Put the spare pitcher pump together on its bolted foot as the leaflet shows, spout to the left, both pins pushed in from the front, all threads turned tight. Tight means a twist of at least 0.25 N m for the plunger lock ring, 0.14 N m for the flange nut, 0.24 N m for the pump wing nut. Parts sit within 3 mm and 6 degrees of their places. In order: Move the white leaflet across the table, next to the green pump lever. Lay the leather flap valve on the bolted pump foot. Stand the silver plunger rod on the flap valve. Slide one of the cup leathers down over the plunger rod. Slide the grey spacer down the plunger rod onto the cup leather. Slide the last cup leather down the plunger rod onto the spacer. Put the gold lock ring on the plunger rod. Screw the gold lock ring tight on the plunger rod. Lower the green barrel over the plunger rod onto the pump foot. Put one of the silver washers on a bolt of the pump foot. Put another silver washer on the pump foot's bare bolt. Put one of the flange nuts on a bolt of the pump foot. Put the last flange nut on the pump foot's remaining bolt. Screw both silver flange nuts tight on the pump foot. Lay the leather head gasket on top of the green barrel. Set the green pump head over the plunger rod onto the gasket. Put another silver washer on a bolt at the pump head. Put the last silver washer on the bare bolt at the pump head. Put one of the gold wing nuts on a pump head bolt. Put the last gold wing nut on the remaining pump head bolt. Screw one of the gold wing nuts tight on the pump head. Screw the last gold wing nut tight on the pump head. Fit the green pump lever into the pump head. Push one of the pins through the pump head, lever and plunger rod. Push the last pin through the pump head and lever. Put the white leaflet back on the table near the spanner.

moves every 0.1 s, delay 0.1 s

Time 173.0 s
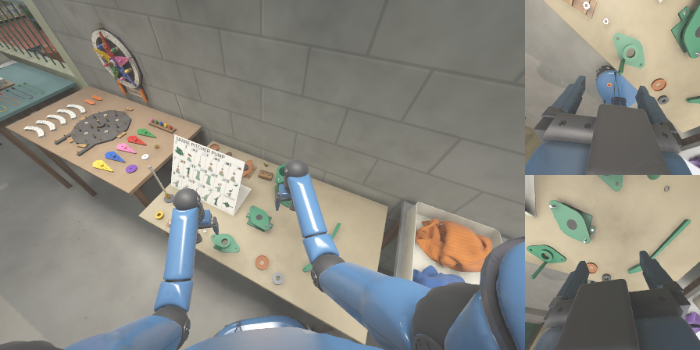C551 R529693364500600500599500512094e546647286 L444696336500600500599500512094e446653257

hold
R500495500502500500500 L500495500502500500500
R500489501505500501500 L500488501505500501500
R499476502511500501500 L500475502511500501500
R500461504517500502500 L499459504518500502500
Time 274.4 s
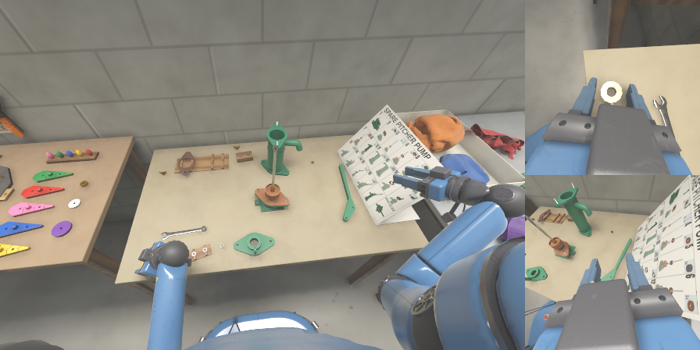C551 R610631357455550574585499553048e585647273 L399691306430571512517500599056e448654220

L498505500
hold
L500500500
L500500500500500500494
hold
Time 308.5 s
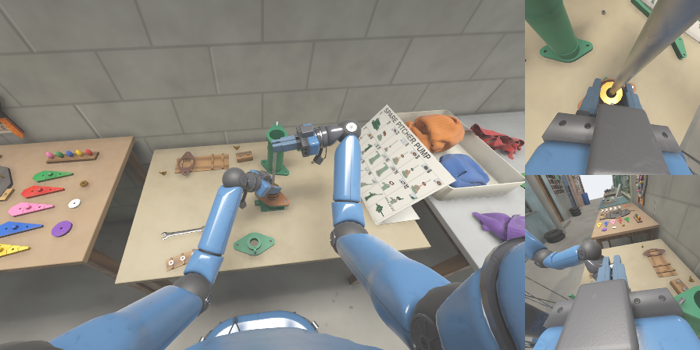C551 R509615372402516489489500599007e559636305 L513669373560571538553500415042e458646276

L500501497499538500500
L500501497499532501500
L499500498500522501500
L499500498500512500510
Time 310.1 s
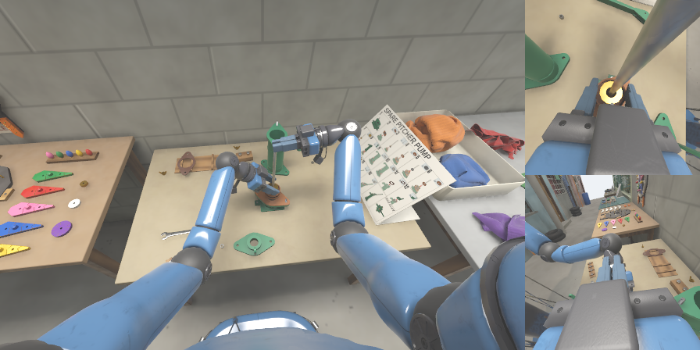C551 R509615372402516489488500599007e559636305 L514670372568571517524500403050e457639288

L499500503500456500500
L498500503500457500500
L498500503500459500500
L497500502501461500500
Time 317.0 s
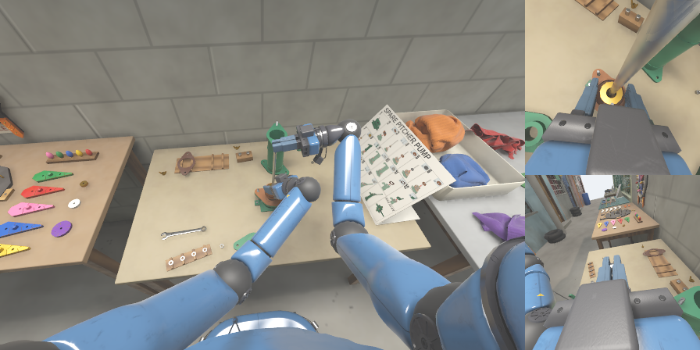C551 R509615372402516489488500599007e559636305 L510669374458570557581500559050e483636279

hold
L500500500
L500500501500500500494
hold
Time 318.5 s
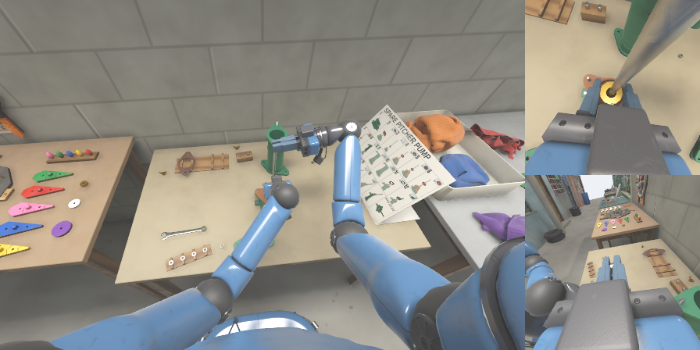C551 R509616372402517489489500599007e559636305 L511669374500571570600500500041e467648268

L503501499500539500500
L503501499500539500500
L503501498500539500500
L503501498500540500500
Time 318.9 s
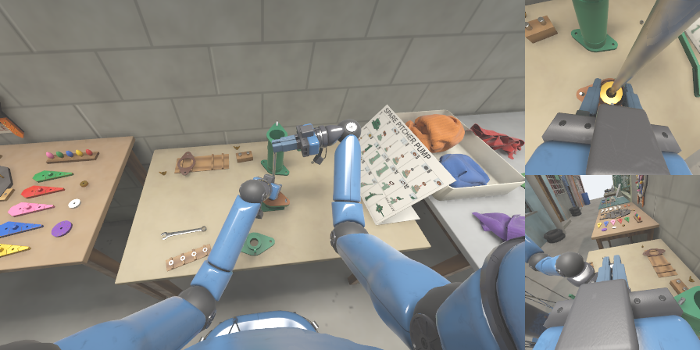C551 R509615372402516489489500599007e559636305 L513669374536571561586500449041e461649268

L502501497500542500500
L502501497499544500500
L501501497499544500500
L501501497499539500500
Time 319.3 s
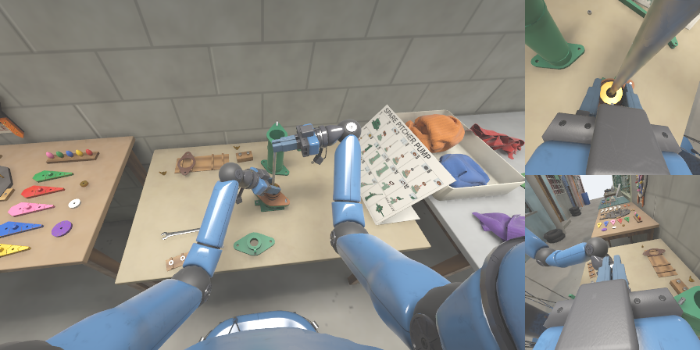C551 R509615372402516489489500599007e559636305 L514670373567571521530501405041e457640286

L500500497500531500500
L500500498500521500500
L500500498499513500510
L499500499500506500509
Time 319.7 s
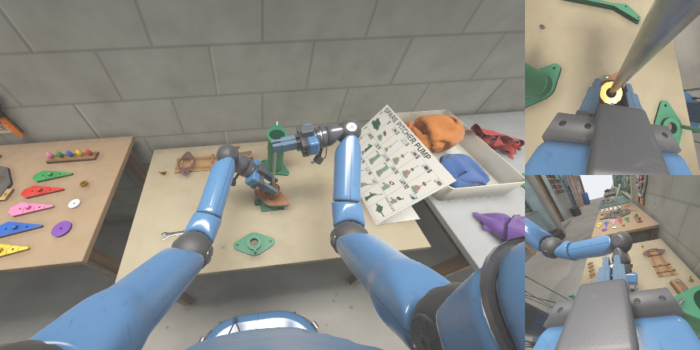C551 R509615372402516489489500599007e559636305 L514670372571570494491501400041e458632296

hold
hold
hold
L501500500500495500500
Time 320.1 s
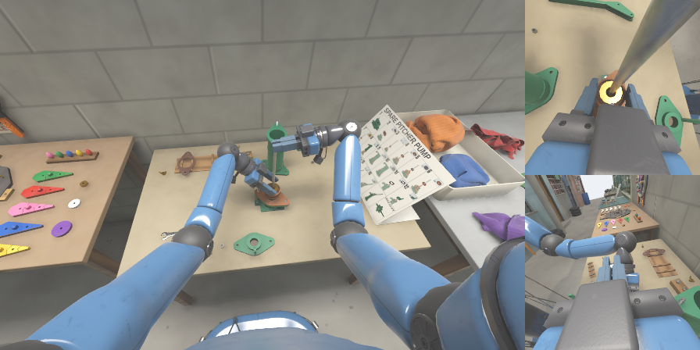C551 R509615372402516489489500599007e559636305 L513670372570570490486501401051e458630299

L501500501500489501500
L500500501500480501500
L500499502500470500500
L500500503500462499500
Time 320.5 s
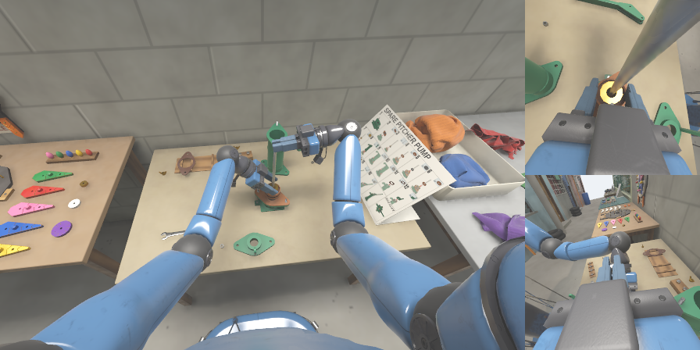C551 R509615372402516489488500599007e559636305 L513670372570571507510500400050e457639288

L499500503500457499500
L499500503500456500500
L498499503500457500500
L498499503501460500500
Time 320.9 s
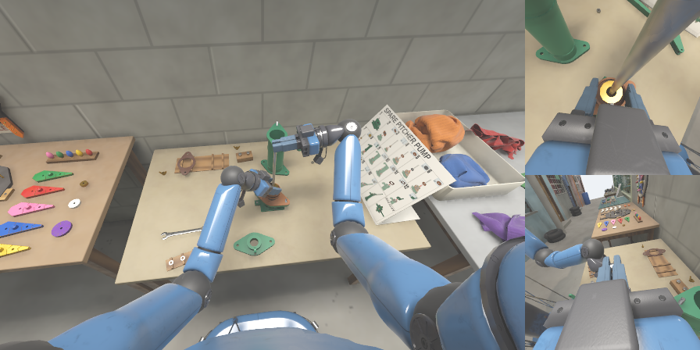C551 R509615372402516489488500599007e559636305 L513670373555571543562500421050e458647274

L498500502501461500500
L497500501500461500500
L497500501500460500500
L497501501500458500500
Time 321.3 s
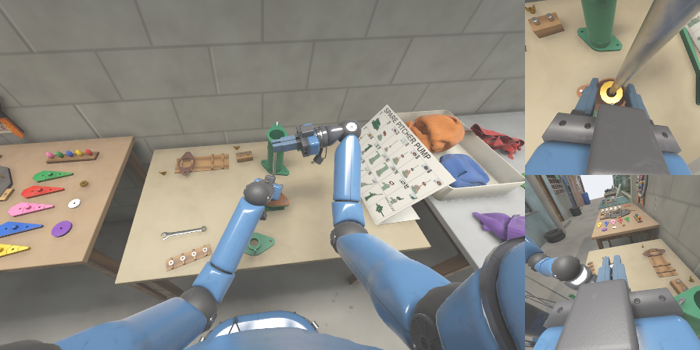C551 R509615372402516489488500599007e559636305 L512669374515571569598500478050e466648267

L496500500500457500500
L496499499500458500500
L497499499500461500500
L498499499500472500500
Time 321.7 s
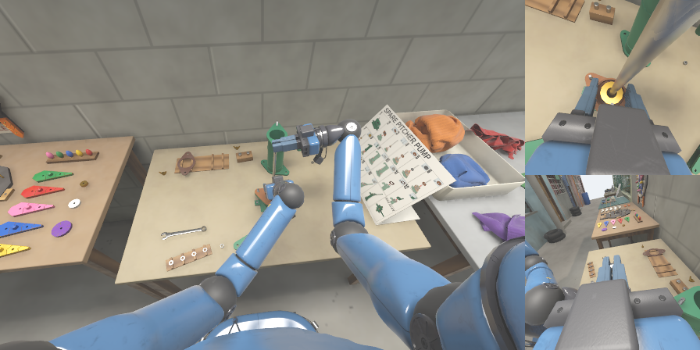C551 R509615372402516489488500599007e559636305 L510670374476571567594500534050e476642273

L499499499500484500494
L499500499499493500500
hold
L499500499500500500500
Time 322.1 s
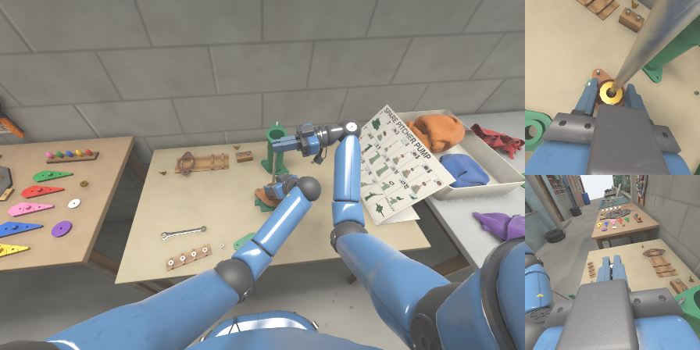C551 R509615372402516489488500599007e559636305 L510669374457571557580500560050e483635280

hold
L500500500500500500494
hold
L500500500500500500494
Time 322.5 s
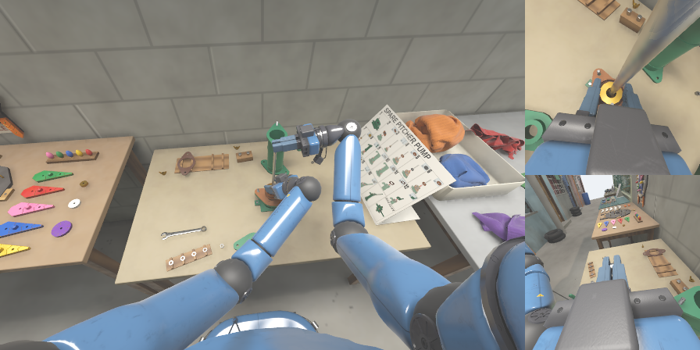C551 R509615372402516489488500599007e559636305 L510669374458570557580500560042e483636279

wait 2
L500500500500501500500
L500500500500506500500
L501500501500513500500
L502500501500526500500
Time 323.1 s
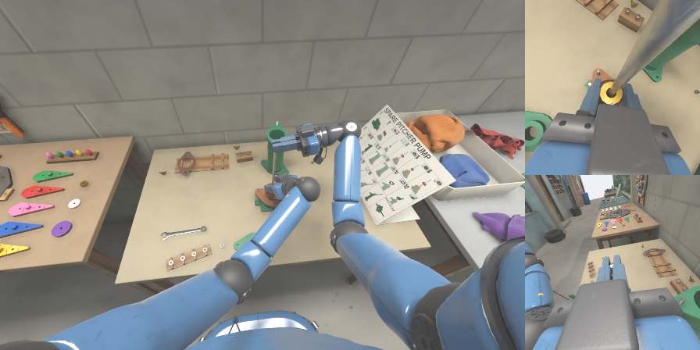C551 R509615372402516489488500599007e559636305 L510669374460571558583500556041e482637279

L503500501500538500500
L503500501500542500500
L503500500500543500500
L503500500500541500500
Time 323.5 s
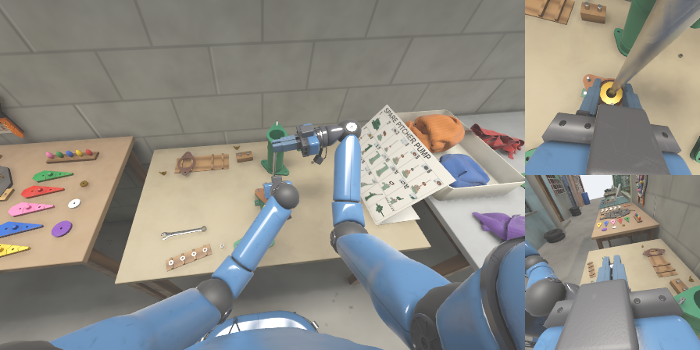C551 R509615372402517489489500599007e559636305 L511670374494571570600500509041e470646269

L503500499500539500500
L503500499500539500500
L503500498500539500500
L502500498500540499500
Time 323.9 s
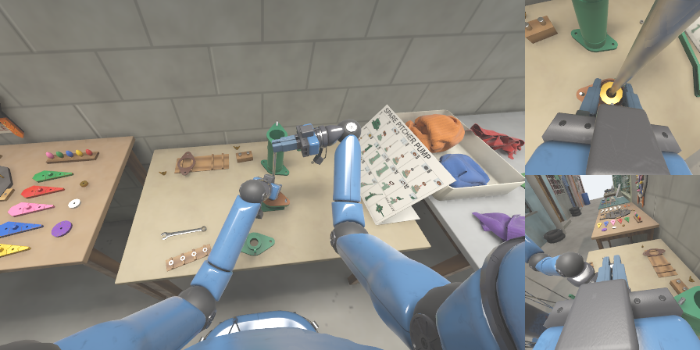C551 R509615372402516489489500599007e559636305 L513670374540571558582501442041e459648269

L502501497500542500500
L502501497499544500500
L501501497499544500500
L500500497500538500500
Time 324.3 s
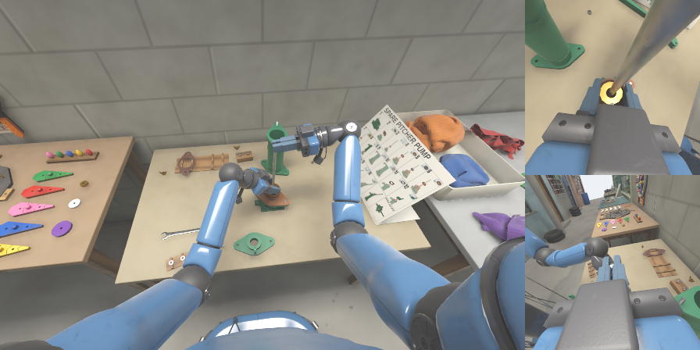C551 R509616372402516489489500599007e559636305 L514670373567571521529500404041e457640286

L500500497500531500500
L500500498499522500500
L499500498499513501500
hold
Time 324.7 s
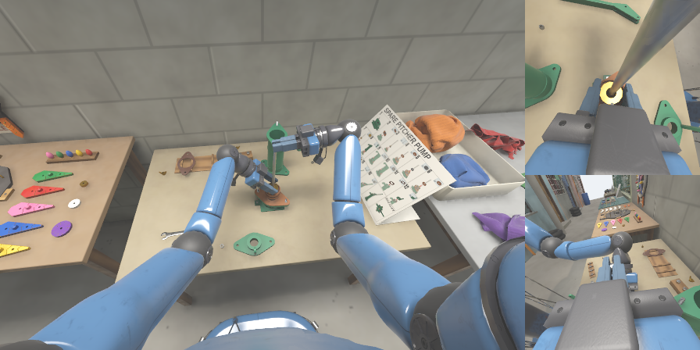C551 R509615372402516489489500599007e559636305 L514670372571570492488501401041e458630298

hold
L500500499500501500510
L500500499499501500509
L500500499499500500500
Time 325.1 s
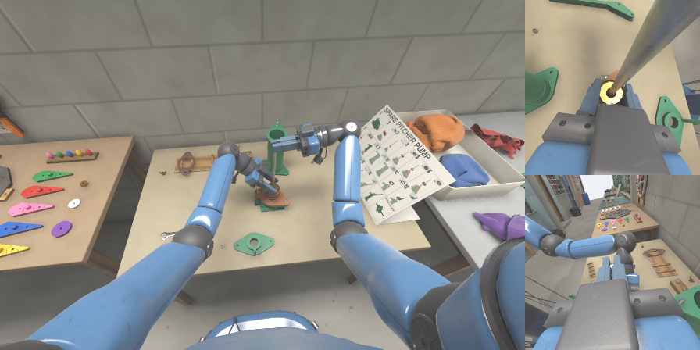C551 R509615372402516489489500599007e559636305 L514670372570570490485501401041e458630299

hold
L500499500500499500500
L500499501500495500500
L500500501500489500500
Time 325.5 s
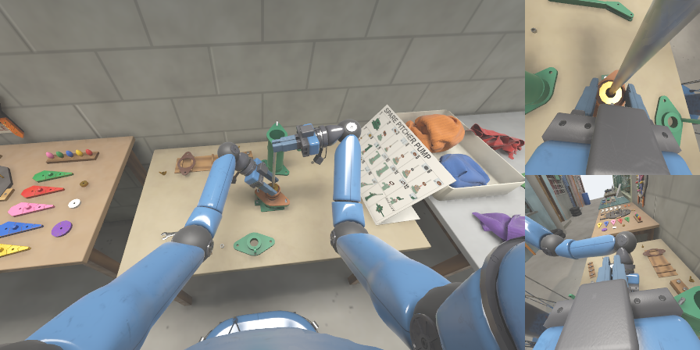C551 R509615372402516489488500599007e559636305 L514670371570570491487500401050e458631297

L500500502500480501500
L500500502500470500500
L500500502500462500500
L499500503500457500500
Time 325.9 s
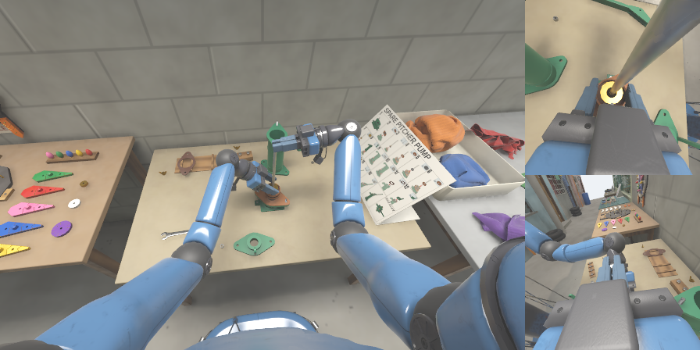C551 R509615372402516489488500599007e559636305 L514670372570571512516500401050e457639288

L499499504501456500500
L498499503501457500500
L498500502500460499500
L498500502500461499500
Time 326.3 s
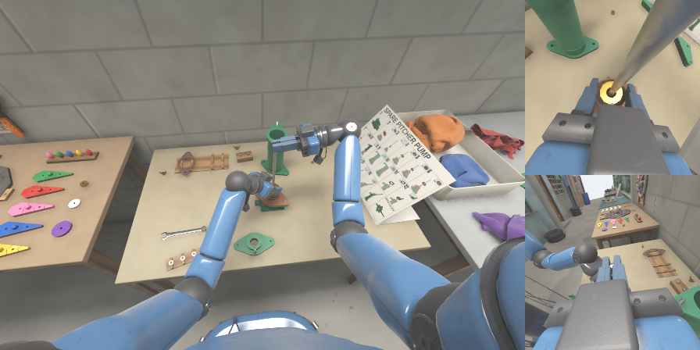C551 R509615372402516489488500599007e559636305 L513670374543571556578501438050e460649268

L497500502500461500500
L497500501500461500500
L497500500500458500500
L496500500500456501500
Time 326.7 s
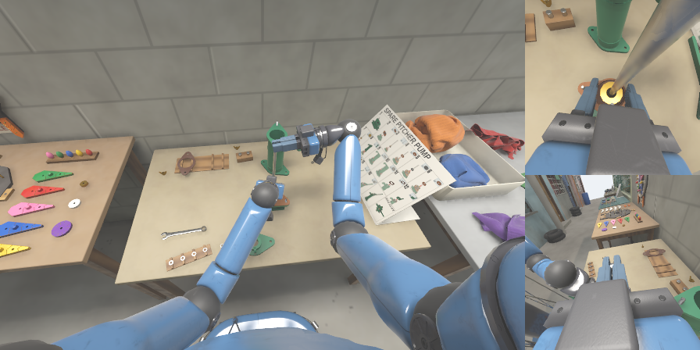C551 R509615372402516489488500599007e559636305 L512670374510571570599500485050e465648267

L496500500500458501500
L497499499500462500500
L498498498500472500500
L499499499500484500494
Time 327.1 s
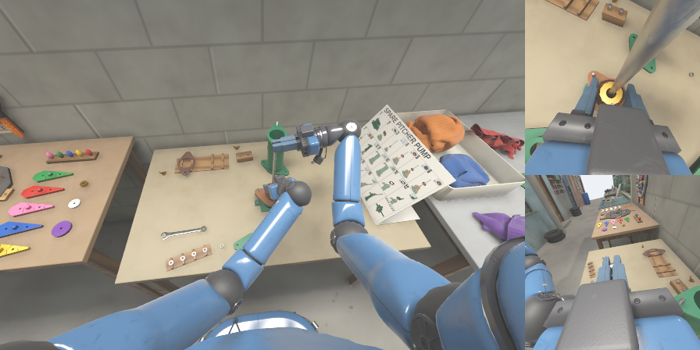C551 R509615372402516489488500599007e559636305 L510670374467571563588500547050e479639276

L499500499500493500500
hold
hold
hold
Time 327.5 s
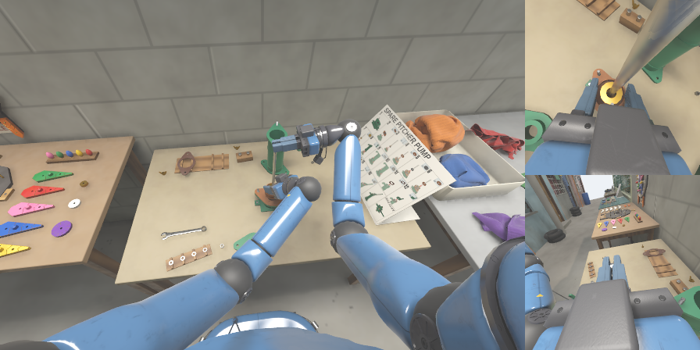C551 R509615372402516489488500599007e559636305 L510669374458570557580500559045e483636279

L500500500500500500494
hold
L500500500500500500494
hold
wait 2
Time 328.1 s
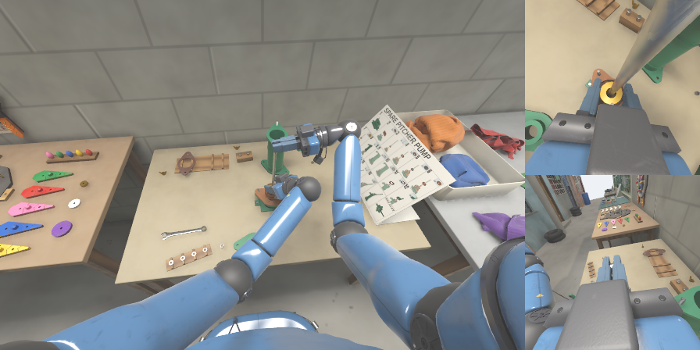C551 R509615372402516489488500599007e559636305 L510669374458570557580500559041e483636280

L500500500500504500500
L500500500500511500500
L501500501499522500500
L502500501499532500500
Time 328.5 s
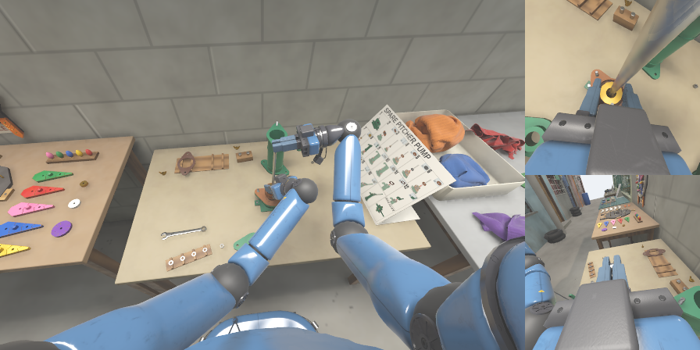C551 R509615372402516489489500599007e559636305 L510669374465571562587500549041e481638277

L503500501500538500500
L503500500501539500500
L503500500501536500500
L502500499500531500500
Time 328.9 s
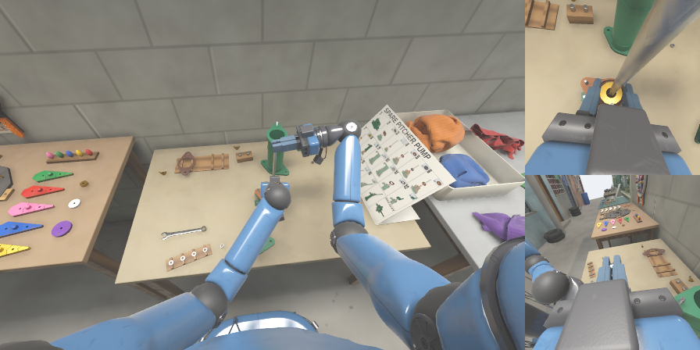C551 R509615372402517489489500599007e559636305 L512669374504571571600500495041e469647269

L502500499500522500500
L501500500500514500504
L501500501500506500504
L500500501500501500504
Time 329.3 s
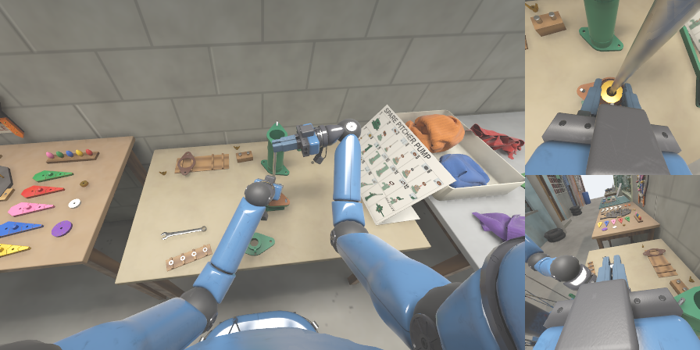C551 R509615372402517488488499599007e559636305 L512670374525571566594500465039e462649266

hold
hold
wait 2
L501500501500505500500
L501500501500510500500
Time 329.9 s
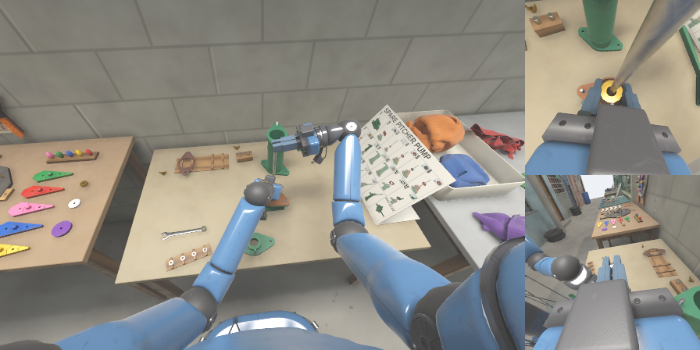C551 R509615372402517489489500599007e559636305 L512670374527571565592500462039e462649267

L501500500500511500500
R500500499500499499500 L501500500500511500500
hold
L500500500500503500500
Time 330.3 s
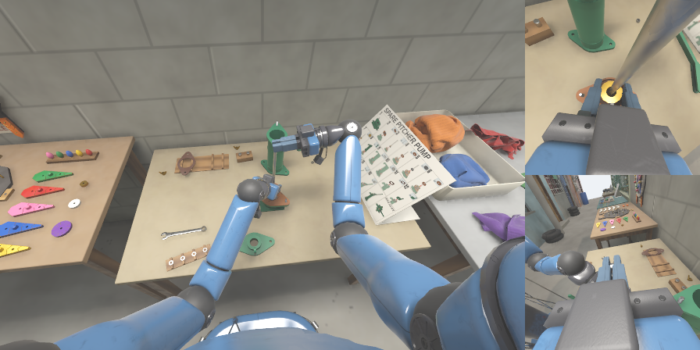C551 R509615372402517490490500600007e559637304 L513670374535571561587500451039e461649267

hold
hold
R500500500500498499515
hold
hold
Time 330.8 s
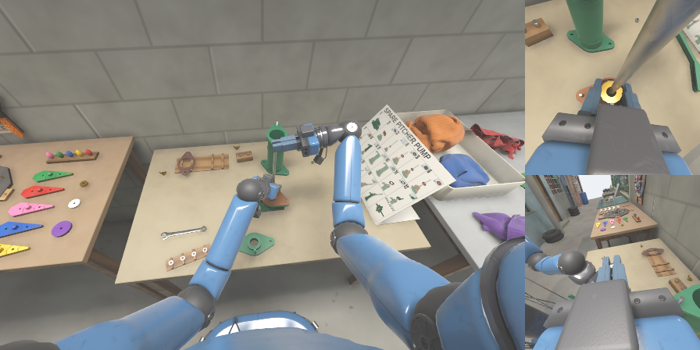C551 R509615372402517490490500599007e559636304 L512670374535571561587500451038e461649267

R500500499
hold
hold
hold
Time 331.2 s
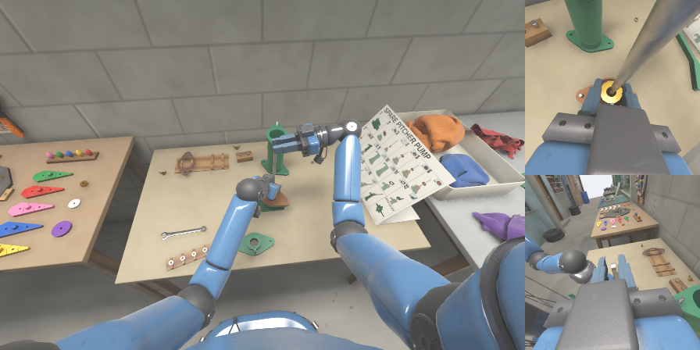C551 R509616372402517489489500599022e559636305 L512670374536571561586500449038e460649268

hold
L500500500501500500512
hold
hold
hold
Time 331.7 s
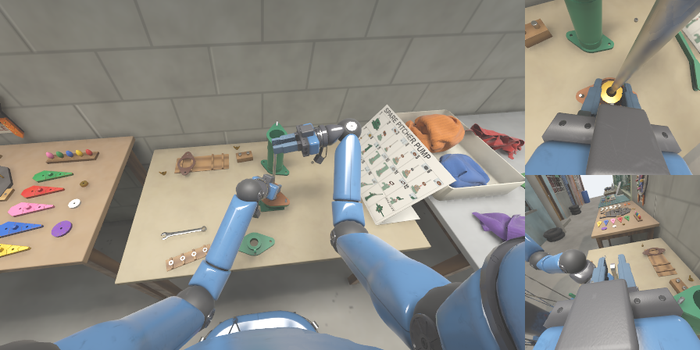C551 R509616372402518489488500599022e559636305 L513670374536571561586500449041e460649267

hold
L500499500
hold
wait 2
R506499501500500500503 L497496494
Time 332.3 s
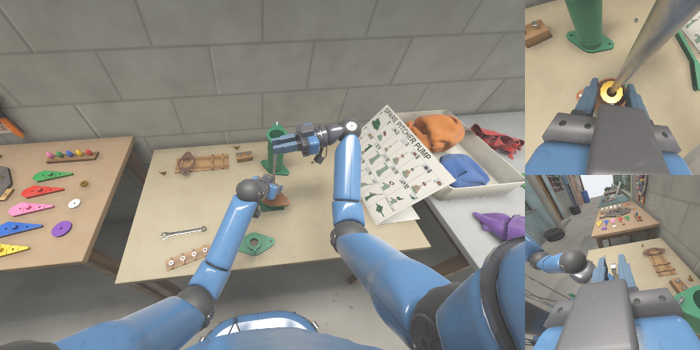C551 R509616372402518489488500599022e559636305 L512670374536571561586501449050e460649267

R514497501500500500508 L493492488
R520496501 L489491482
R524496502500502500500 L488491477
R530499502499507499500 L489489472
